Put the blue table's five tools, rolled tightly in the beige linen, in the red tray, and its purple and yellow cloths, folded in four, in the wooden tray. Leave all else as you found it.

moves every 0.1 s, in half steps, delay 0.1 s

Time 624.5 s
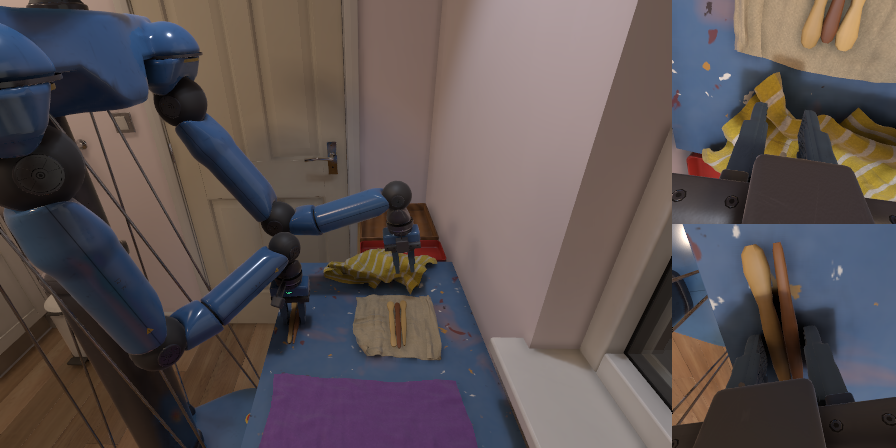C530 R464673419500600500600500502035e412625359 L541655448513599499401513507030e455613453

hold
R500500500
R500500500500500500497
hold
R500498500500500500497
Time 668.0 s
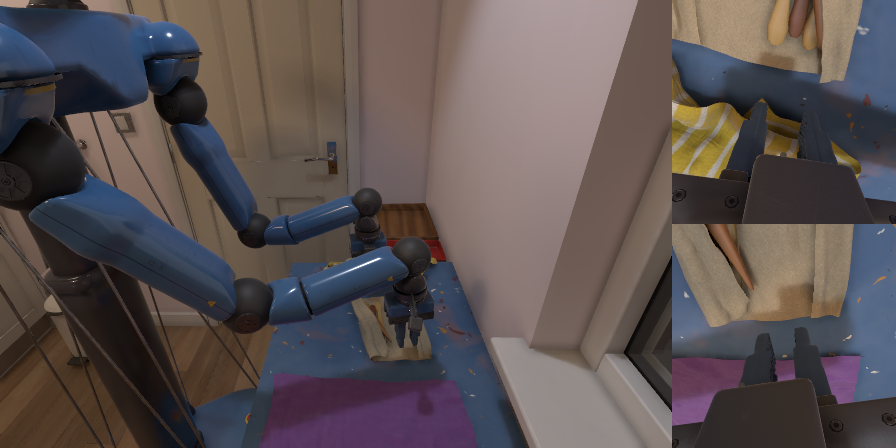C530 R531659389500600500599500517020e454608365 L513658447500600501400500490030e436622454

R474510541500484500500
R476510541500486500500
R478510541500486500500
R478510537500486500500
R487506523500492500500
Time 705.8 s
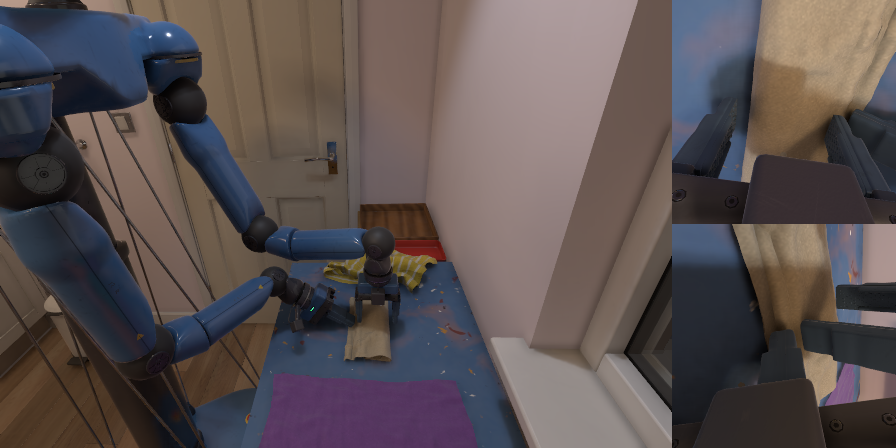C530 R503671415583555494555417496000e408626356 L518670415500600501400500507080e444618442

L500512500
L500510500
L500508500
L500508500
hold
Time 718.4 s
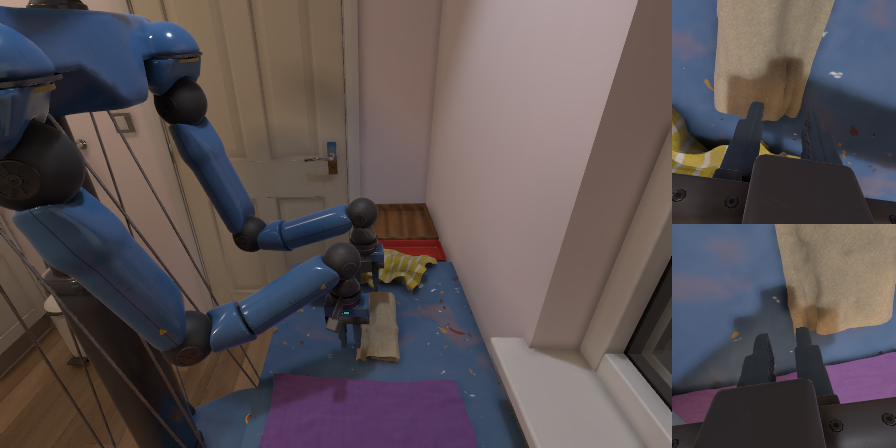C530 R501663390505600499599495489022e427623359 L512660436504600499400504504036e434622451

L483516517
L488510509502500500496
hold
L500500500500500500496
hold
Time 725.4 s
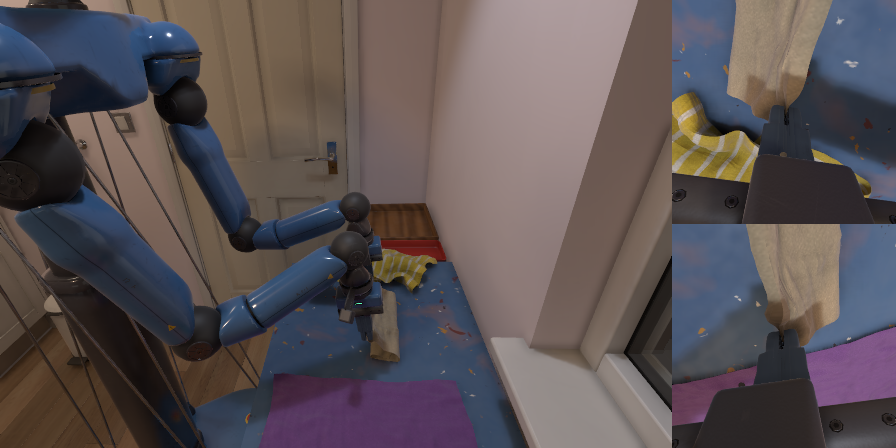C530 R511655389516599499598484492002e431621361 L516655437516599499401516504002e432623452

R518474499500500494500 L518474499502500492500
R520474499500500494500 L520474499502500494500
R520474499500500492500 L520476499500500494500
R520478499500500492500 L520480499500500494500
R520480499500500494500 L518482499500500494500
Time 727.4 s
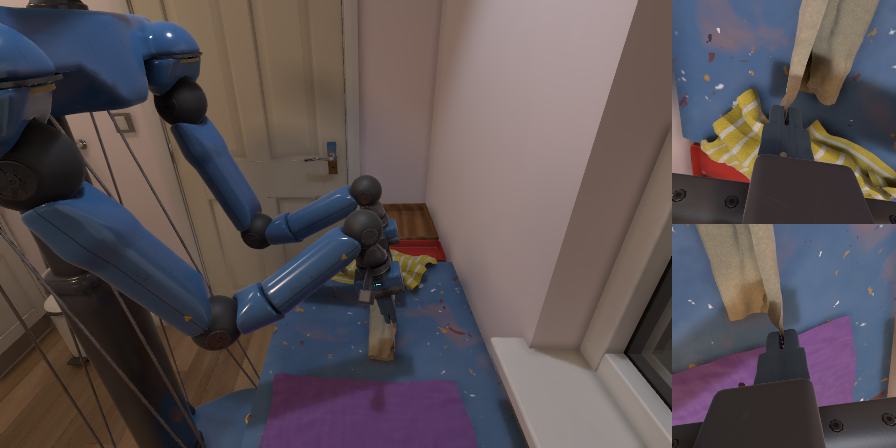C530 R523643389525597498596475492002e440617363 L528644436526597499403526504002e441620450

hold
hold
hold
hold
hold
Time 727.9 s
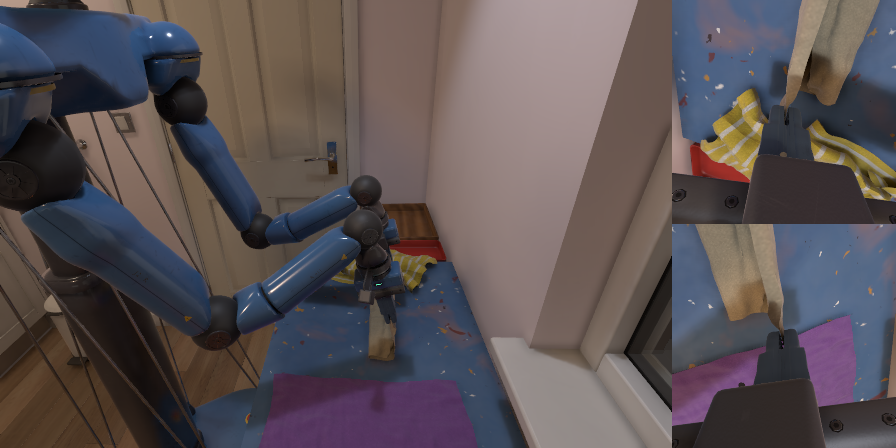C530 R523643389525597498596475492002e440617363 L528644436526597499403526504002e441620450

hold
hold
R498496500500500498500 L500496500500500498500
R496494500 L498492500
R496494500 L496492500500500498500
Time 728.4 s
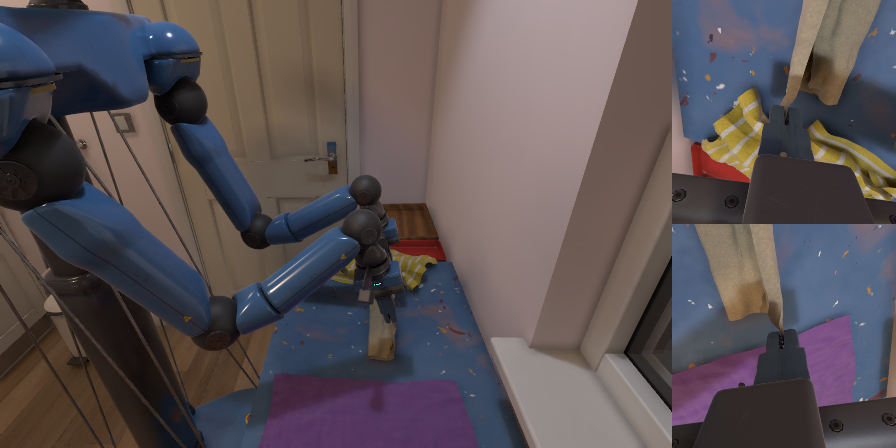C530 R523642389526596498596474492002e439618363 L528643436526596499404526504002e441620450

R496494500498500498500 L494492500
R496492500 L496492500500500498500
R496492500500500498500 L496492500
R496494500 L496492500500500498500
R496494500 L496492500
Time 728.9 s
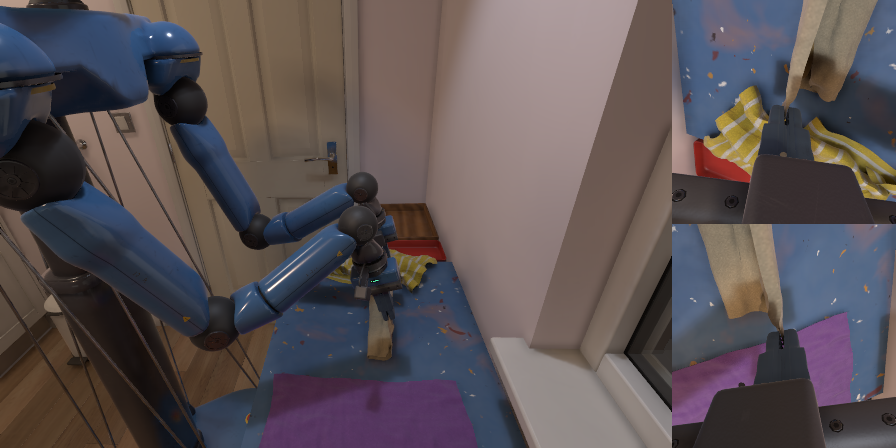C530 R522641389528596498596472492002e439618363 L527641436528596499404528504002e440620450

R496494500500500498500 L496492500500500498500
R496492500 L496492500
R494492500 L498496500500500498500
R496494500500500498500
R498496500
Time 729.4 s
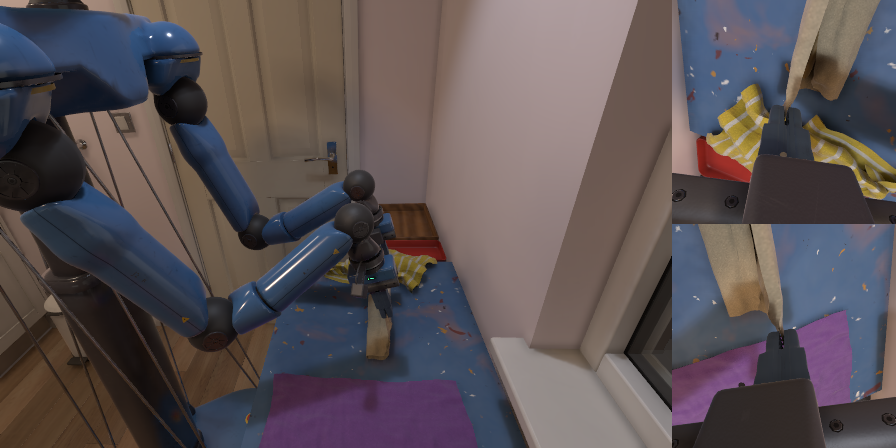C530 R521639389529596498595471492002e438618363 L526640436529596499404529504002e439621450

hold
hold
hold
R490500500 L488500501
R478500501500500498500 L478500501500500498500
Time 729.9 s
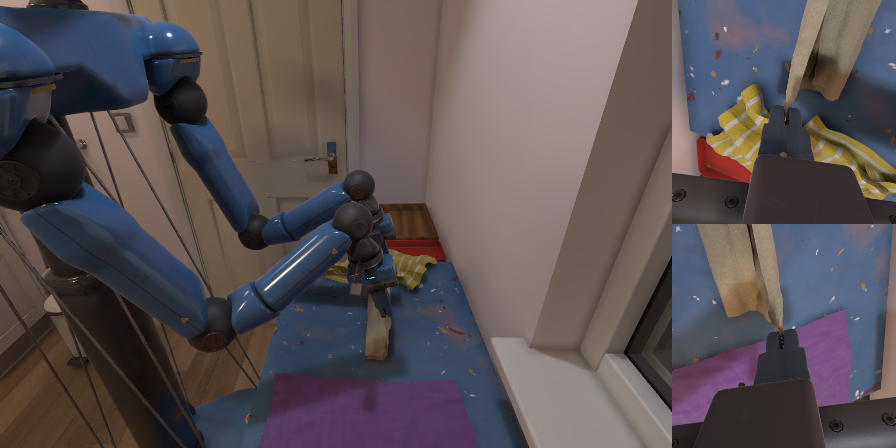C530 R520639389529596498595471492002e437619363 L525640436529596499404529504002e438621450

R474500501 L474500501
R474502499500502498500 L474500501500500498500
R476504499500502498500 L476502501500500498500
R476504501500502498500 L478502501500500498500
R478504501 L478504501500500498500
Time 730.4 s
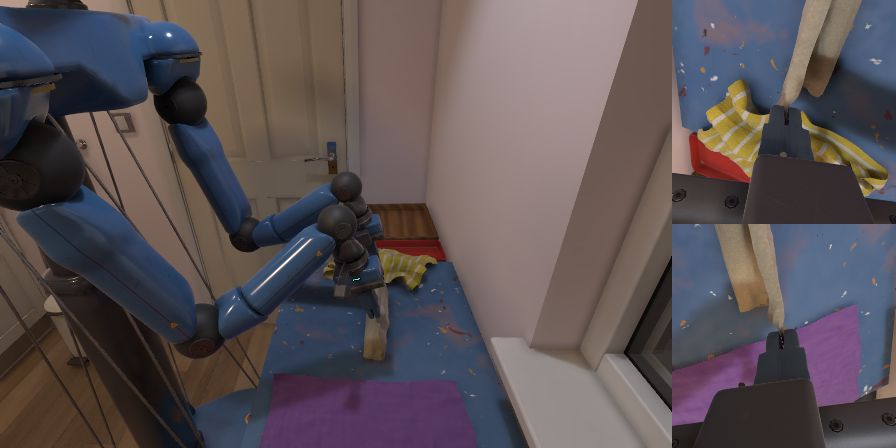C530 R513640389531595497594468491002e431621361 L518641437532595499405532504002e431623451

R478506501500500498500 L478504501500500498500
R478506501 L478506501500500498500
R476508501498500498500 L478506501
R478510501 L478510501
R478512501 L480512501500500498500
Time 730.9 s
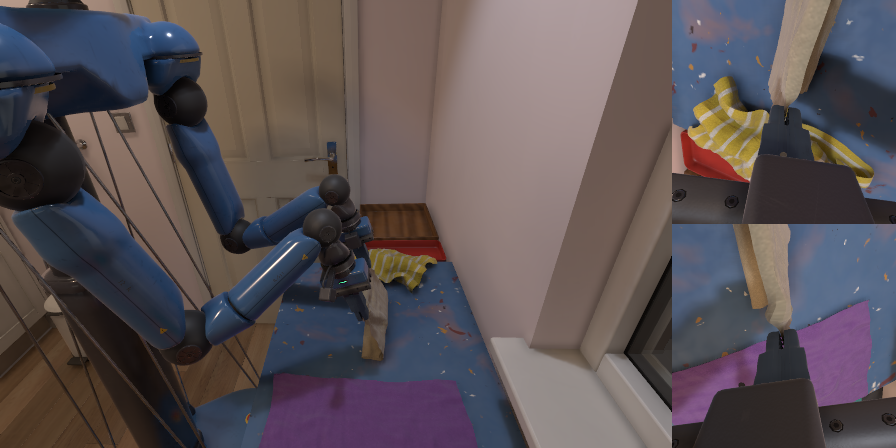C530 R506642389533594496594467491002e425623360 L512643437533594499406533504002e424625453

R480516501 L478516501
R480518501500500498500 L478518501
R480518501 L480518501
R480518501 L482518501500500498500
R480518499 L482518501
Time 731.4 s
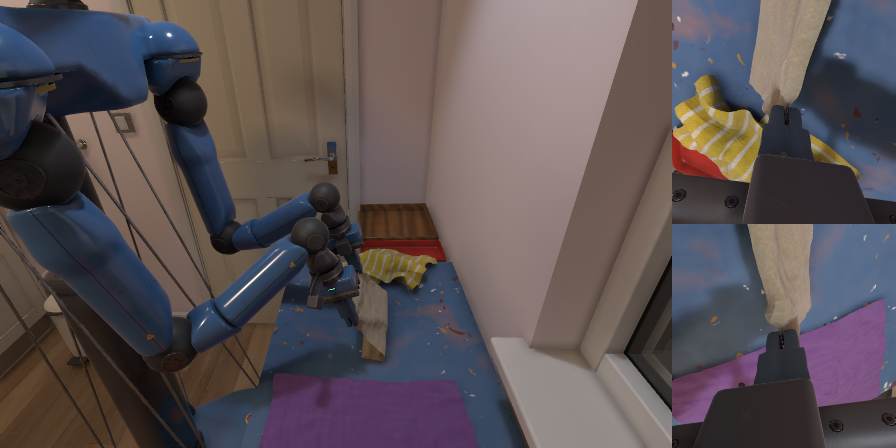C530 R501647390534594496594466491002e418625357 L507648437534594499406534504002e416626454

R482520499 L482518501
R484520501 L484518501
R484520501 L484520501
R484520501 L484520501
R484520501 L484520503
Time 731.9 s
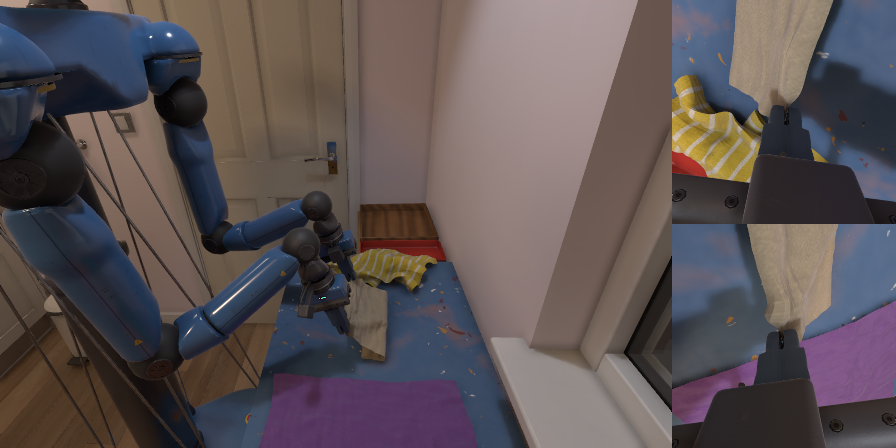C530 R497652390534594496594466491002e413626355 L502653437534594499406534504002e409627456

R484522501 L486520503
R484522501 L486522501
R486522499 L486522501
R488522501 L488520501
R490522500 L490518500
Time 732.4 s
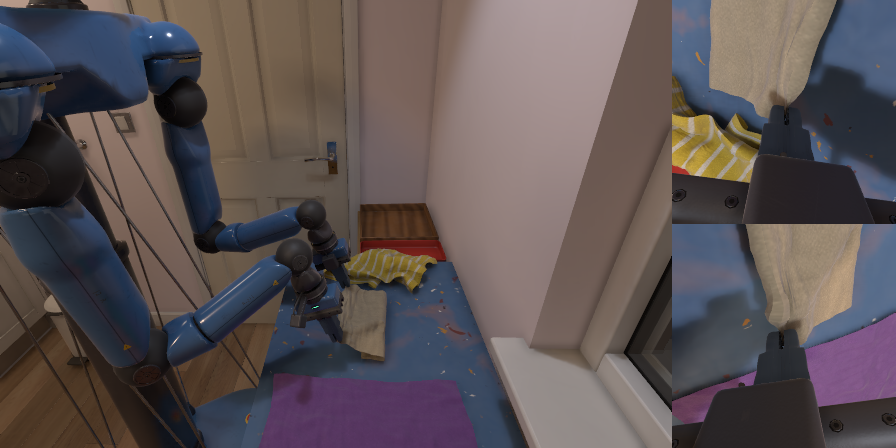C530 R493659390534594496594466491002e408626352 L498659438534594499406534504002e404626457

R490520500 L492518500
R492520500 L494518500
R494518500 L494516500
R494518500 L494514500
R494518500 L494514500
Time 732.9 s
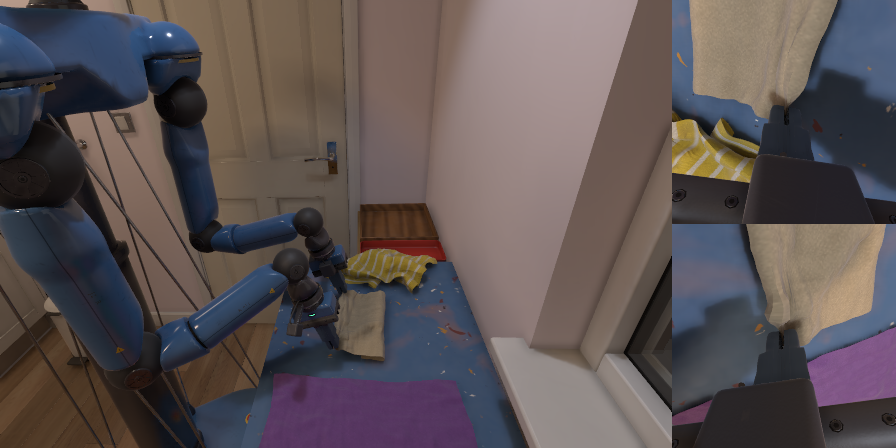C530 R491664390534594496594466491002e405626350 L496664438534594499406534504002e401626458

R494518500 L496514500
R494516498 L496514500
R498516500 L496514500
R498514500 L498514500
R498508500 L498512500
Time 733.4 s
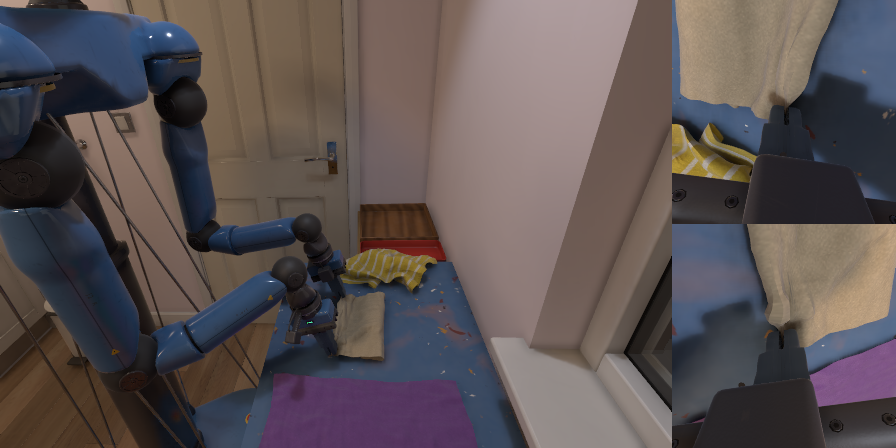C530 R490669390534594496594466491002e404627349 L495668438534594499406534504002e399626458

L498510500
hold
hold
hold
hold
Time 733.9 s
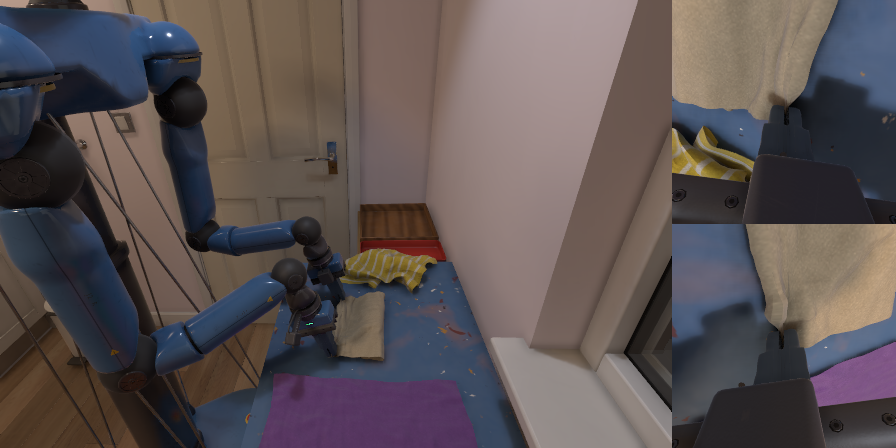C530 R490669390534594496594466491002e404627349 L495669438534594499406534504002e399626459

hold
hold
hold
hold
hold
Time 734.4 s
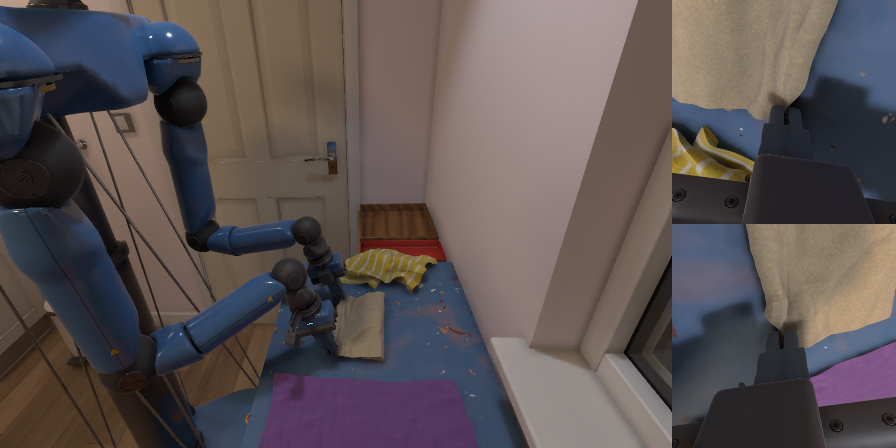C530 R490669390534594496594466491002e404627349 L495669438534594499406534504002e399626459

R506486500 L506486500
R510470500 L510470500
R514466499 L514466499
R516466499 L516468499
R518468497 L518468499
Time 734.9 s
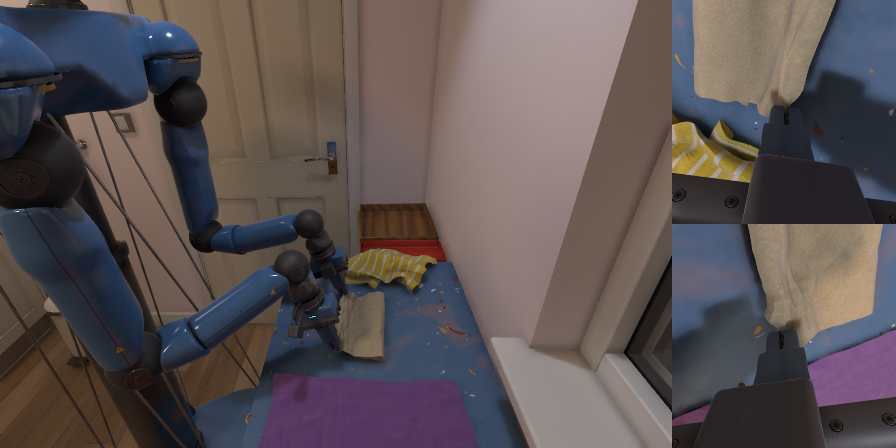C530 R492663390534594497594466491002e407626351 L498663437534594499406534504002e403626458

R520468499 L518466499
R520466499 L520466499
R522462499 L524466499500500502500
R526462499500500502500 L528462499
R530462499 L528462501500500502500
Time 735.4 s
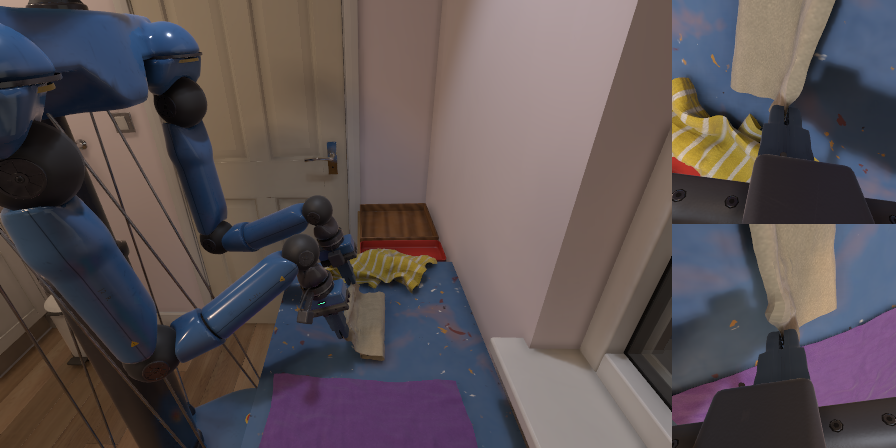C530 R499652390533594497594467491002e414626355 L505652437533594499406533504002e412626455

R534464499500500502500 L530466499500500502500
R534468499 L532470499500500502500
R534474499500500502500 L534478499500500502500
R536484498500500502500 L536486498500500502500
R538492498500500502500 L536492498500500502500
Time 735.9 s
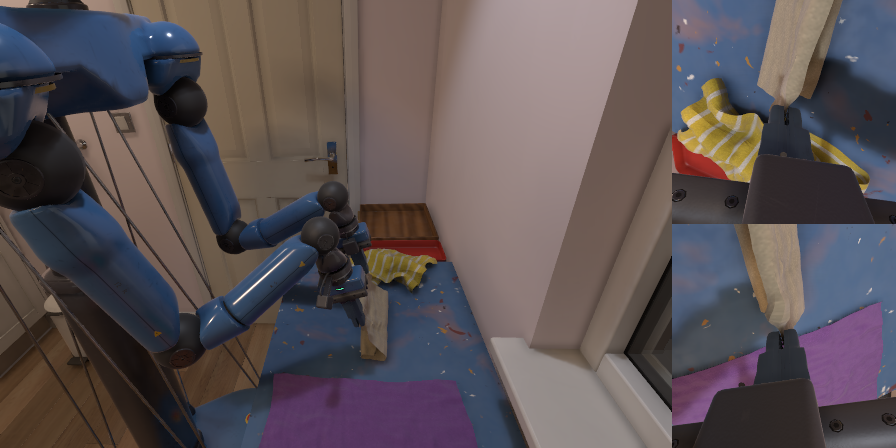C530 R509645389531595497595469491002e425623360 L515646437531595499405531504002e425625453

R538498498500500502500 L538498498500500502500
R540500498 L542500498
R542500498500500502500 L542500498500500502500
R544498498 L542500498
R544498498500500502500 L544500500
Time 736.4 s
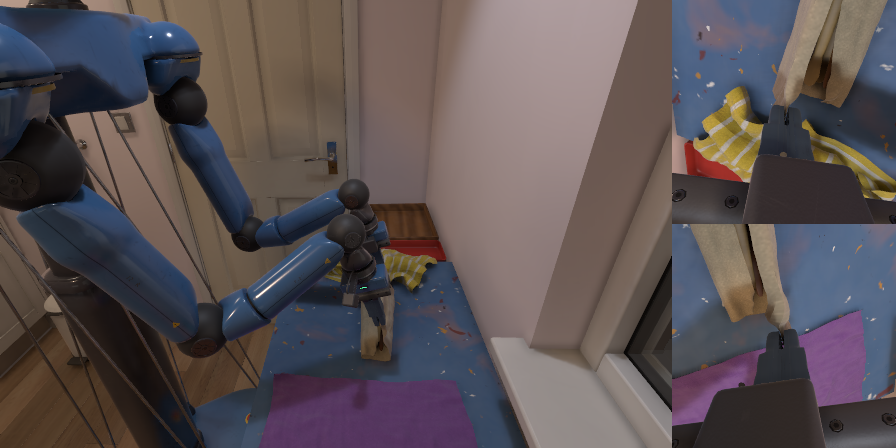C530 R520645389529596497595471491002e435619362 L525646436529596499404529504002e436622451

R542500498 L542500500500500502500
R540502498500500502500 L540502498
R540506498 L540506498500502502500
R540510498 L538510498
R540520500 L538518498500502500500
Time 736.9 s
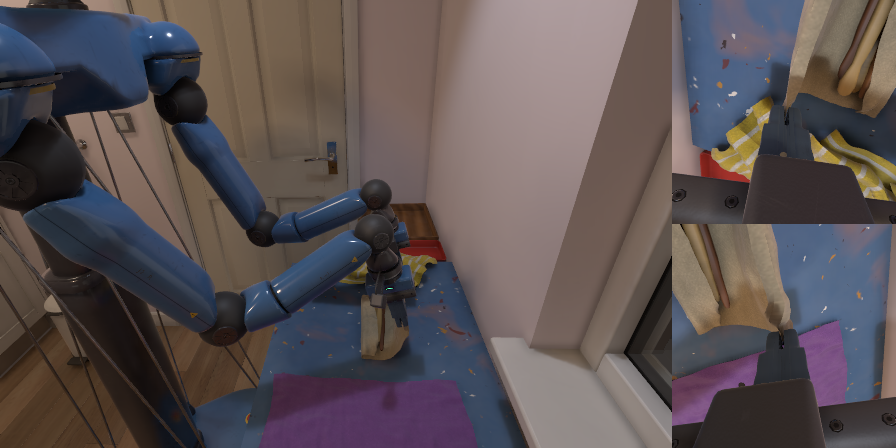C530 R532646388527596497596473491002e445615364 L537647436527596498404527505002e447617450

R540528500500500500500 L538526500
R538532498 L536530500500502500500
R536534498502500500500 L534534499
R530534499 L530532499500502500500
R524532499500500500500 L524530499500504500500
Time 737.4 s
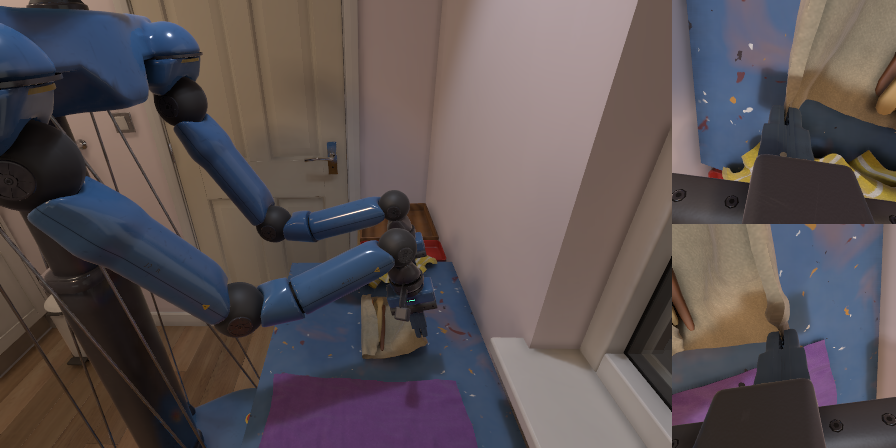C530 R542656388526596498596474491002e452611365 L547656436526597498404526507002e454613449

R520528501 L520528499
R518526501 L518526501
R516524499 L516522501
R514524499 L514522499
R514524499500500500500 L512524499502502500500
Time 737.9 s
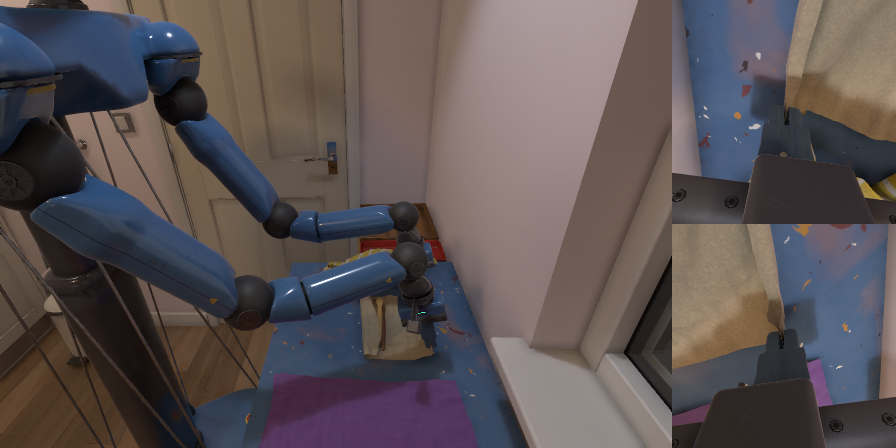C530 R547664388526597497596474491002e456607366 L552664436526597498404526508002e458611449

R510524500 L512524499
R506524500 L508522500
R506520500 L504520502
R502512500 L502512502
L500502500
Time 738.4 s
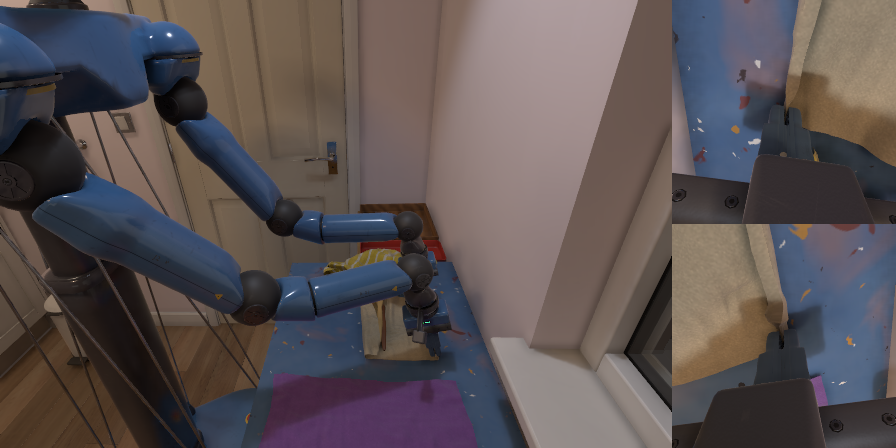C530 R549669388526597497596474491002e458606366 L554670436526597498404526509002e460609449

hold
R500498500
hold
hold
L498502500
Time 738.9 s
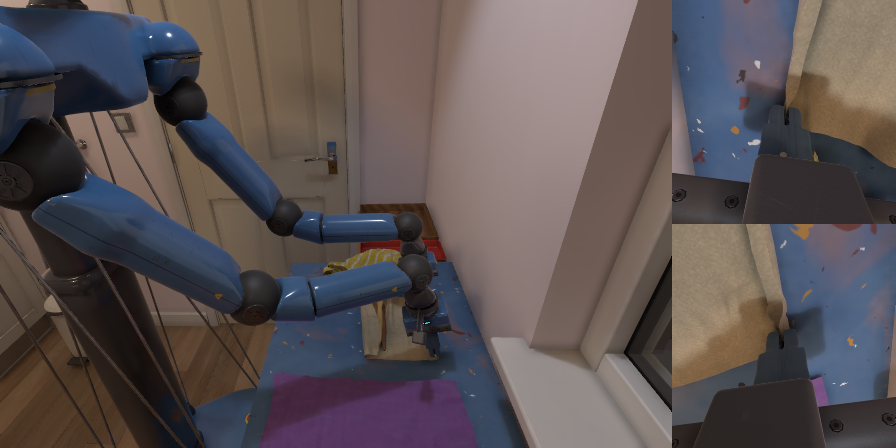C530 R549669388526597497596474491002e458606366 L554669436526597498404526509002e460610449

L498506500
L498508500
L498506500500502500510
L498504500500502500506
L498500500500500500510
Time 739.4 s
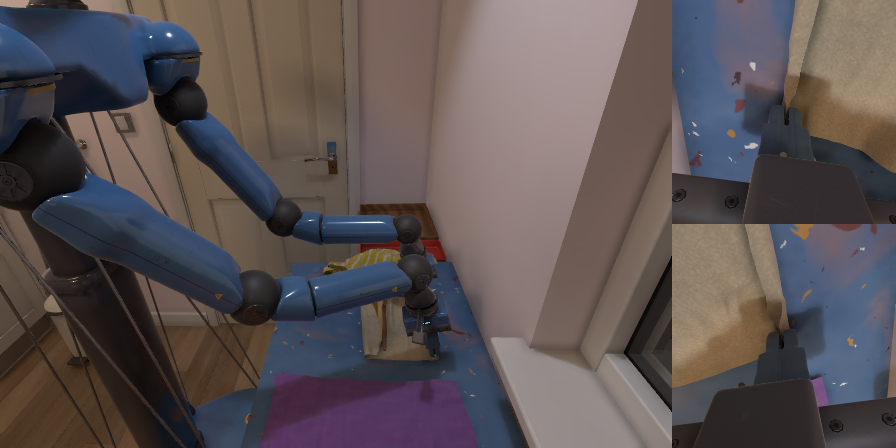C530 R549669388526597497596474491002e458606366 L554671436526597498404526510002e459610449

hold
hold
L500500500
hold
L500496500
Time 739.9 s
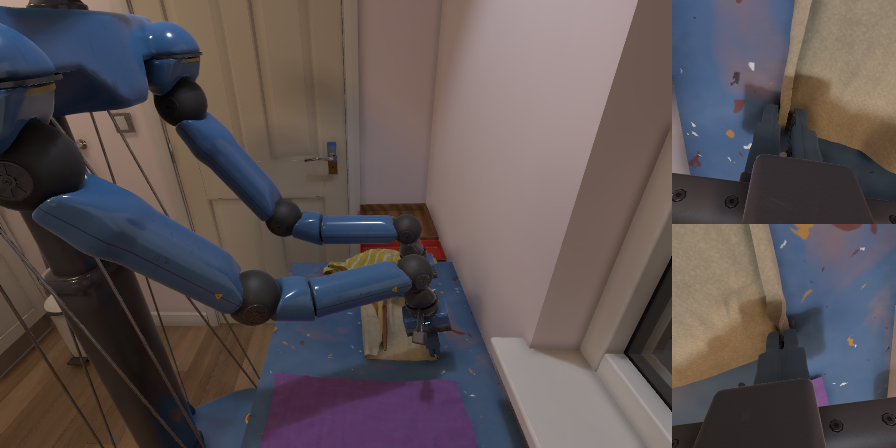C530 R549669388526597497596474491002e458606366 L553671436526597498404526509012e459610449

L500490500
L500484500
L498476500
L498472500
L500474500500500500517
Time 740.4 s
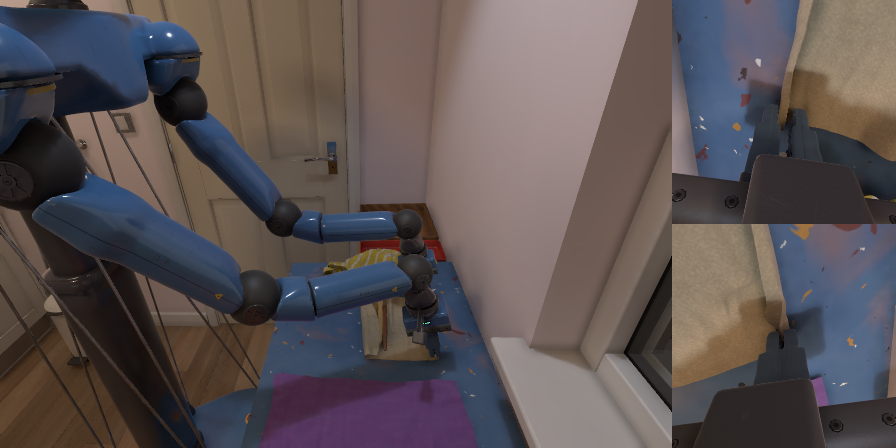C530 R549669388526597497596474491002e458606366 L553665436526597498404526509012e459610449

L490476496500500502500
L476478489500498506532
L455480480500498508500
L439480471500500508538
L430484467500498508500
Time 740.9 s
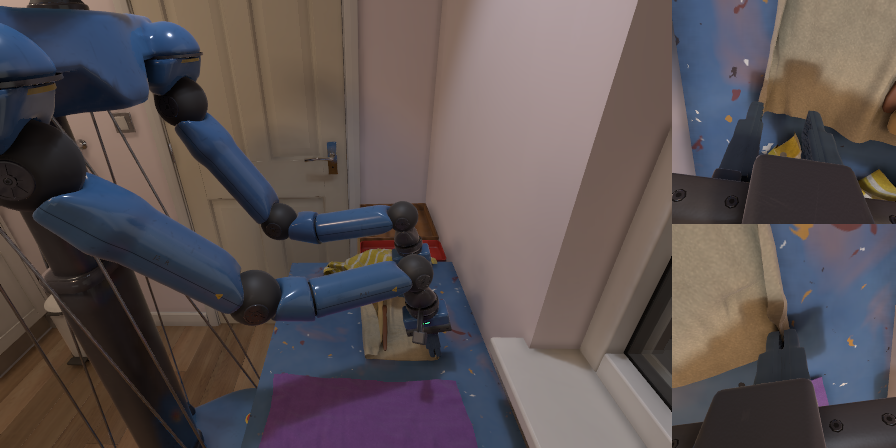C530 R549670388526597497596474491002e458606366 L544660432521598498403521509051e454613447

L430488467500498508516
L439492469500498508500
L449498472500500508507
L453502476500500508500
L457504476500498508507
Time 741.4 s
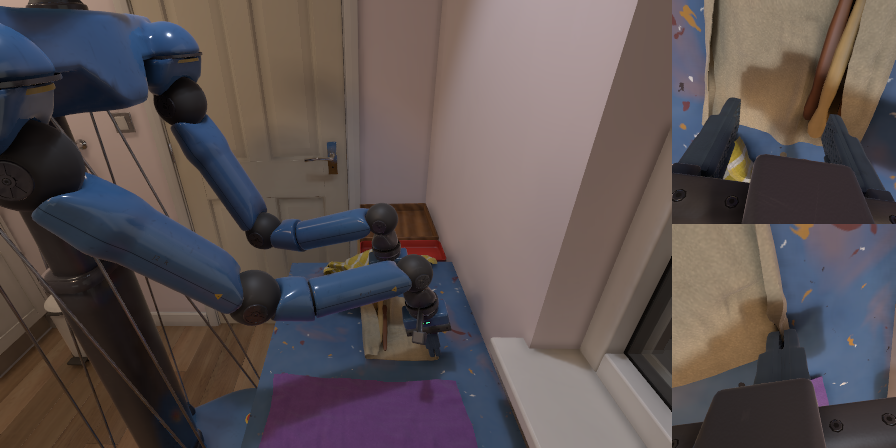C530 R549669388526597497596474491002e458606366 L528658423514599499401514507074e444618446

L459504476500498508500
L461506476500500508507
L463510478500500510500
L467512477500498508500
L477510485500498506500
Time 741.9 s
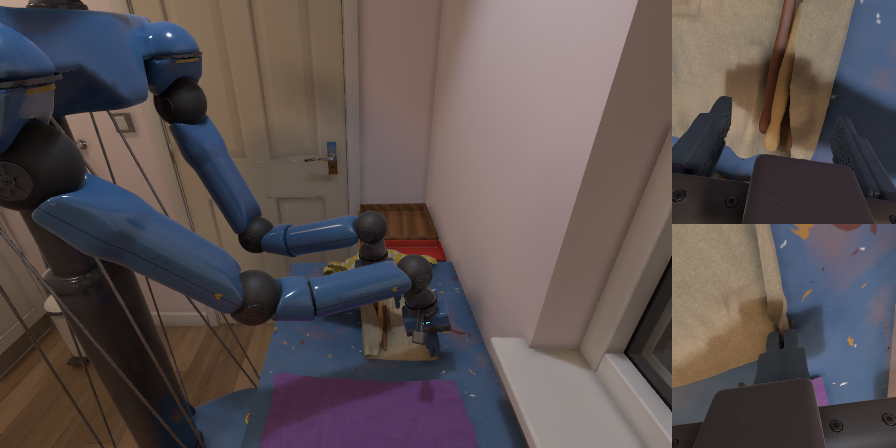C530 R549669388526597497596474491002e458606366 L517661417507600500400507506088e440619444

L490504494
hold
hold
L504512498500500502500
L506526494500500504496
L506528494500498504500
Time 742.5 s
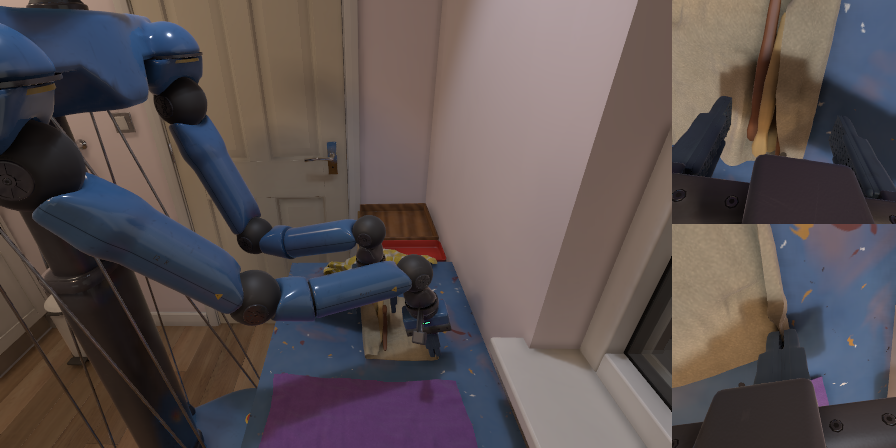C530 R549669388526597497596474491002e458606366 L517664416504600500400504506088e441619444

L506524496500498504496
L502522498500498504500
L500520498500498504496
L500518500
L500514500500500500496
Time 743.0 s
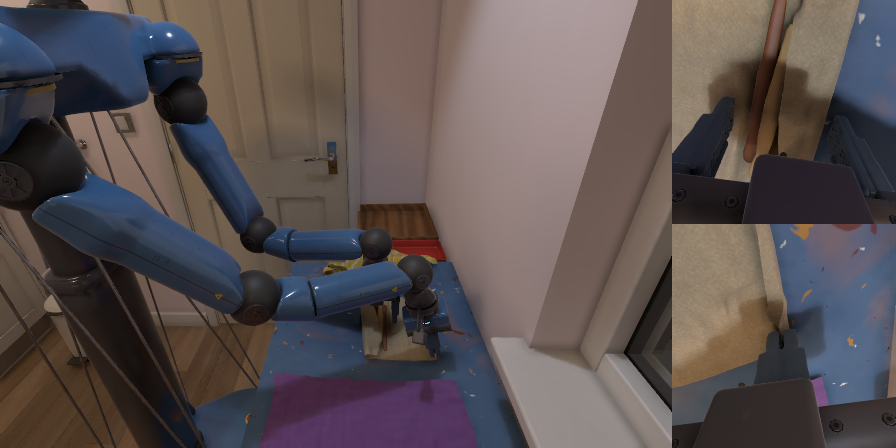C530 R549669388526597497596474491002e458606366 L517670415500600500400500504084e443618443

L500512500
L500508500
L500504500
hold
hold
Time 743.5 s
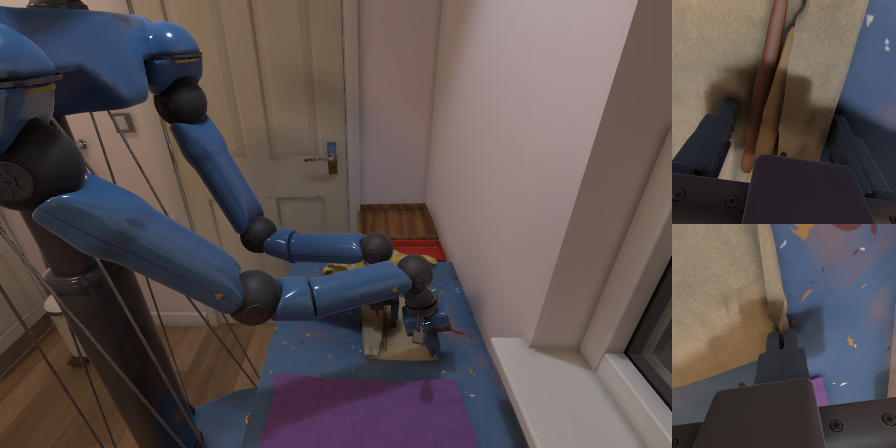C530 R549669388526597497596474491002e458606366 L518673415500600500400500504080e443618443

L500498500500500500496
L498498500
L498500500500500500496
L498500500500500500497
hold
hold
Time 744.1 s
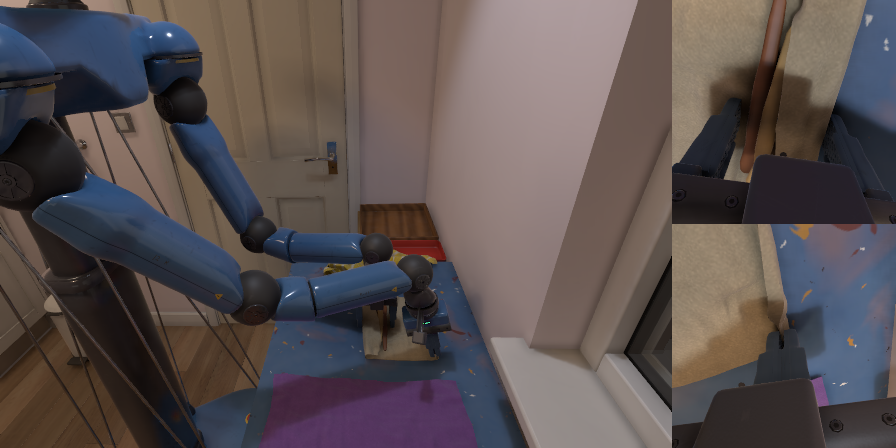C530 R549669388526597497596474491002e458606366 L517673415500600500400500504073e443618443

L500500500500500500497
L498500500
L496498500500500500496
hold
L496500500500500500496
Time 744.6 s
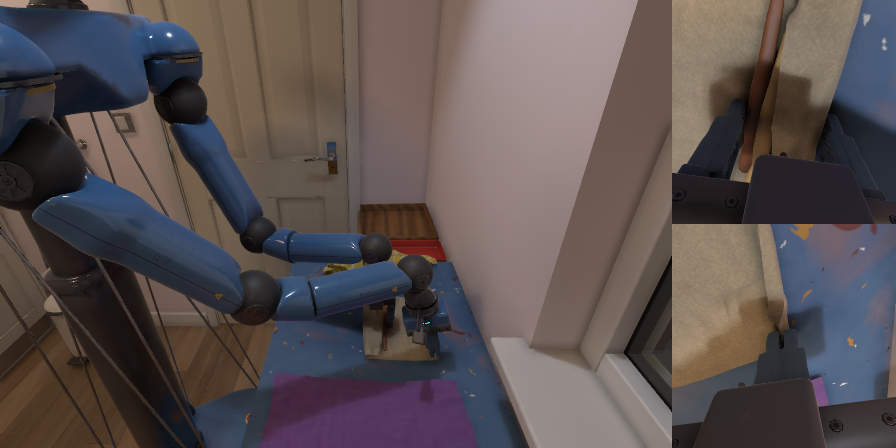C530 R549669388526597497596474491002e458606366 L517673415500600500400500504066e442618443

L494500500
L492500500500500500496
L492500500
L494500500500500500496
L494498500
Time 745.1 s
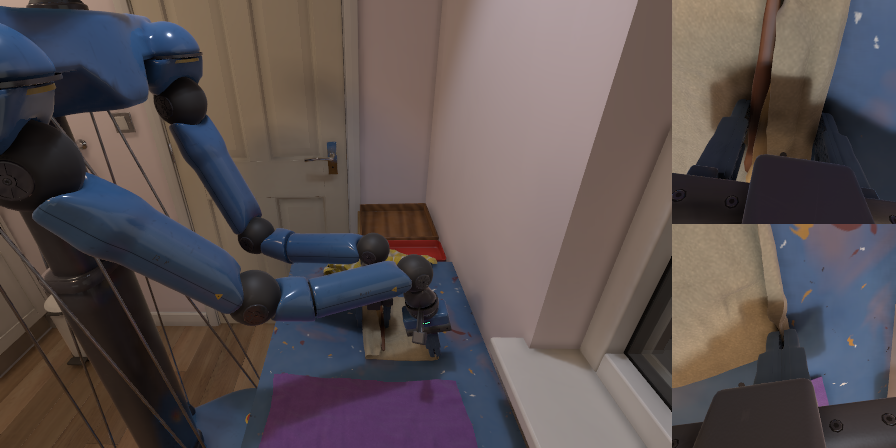C530 R549669388526597497596474491002e458606366 L515673415500600500400500504054e441619443

L494498500500500500496
L496500500
L496500500
L498500500500500500496
hold
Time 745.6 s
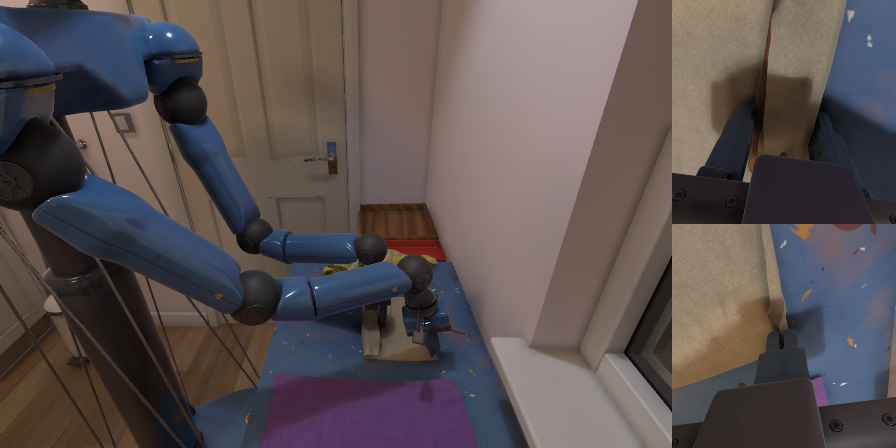C530 R549669388526597497596474491002e458606366 L514673415500600500400500504046e440620444

hold
L498498500
hold
hold
L500500500
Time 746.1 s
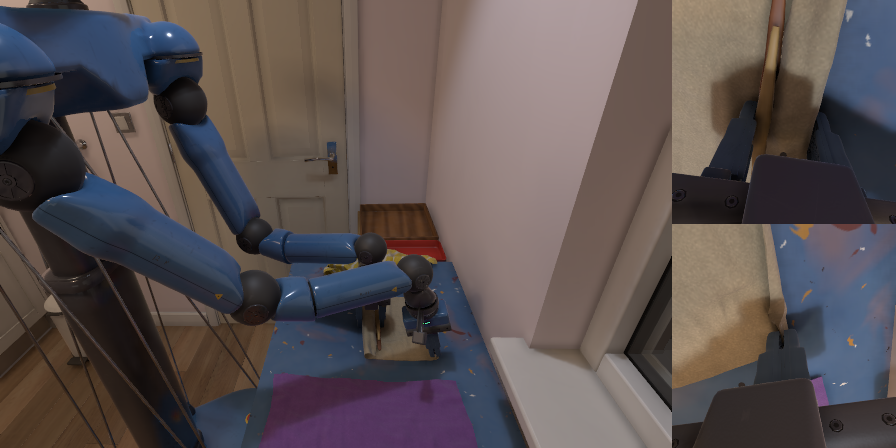C530 R549669388526597497596474491002e458606366 L514673415500600500400500504046e440620444

hold
hold
hold
hold
hold
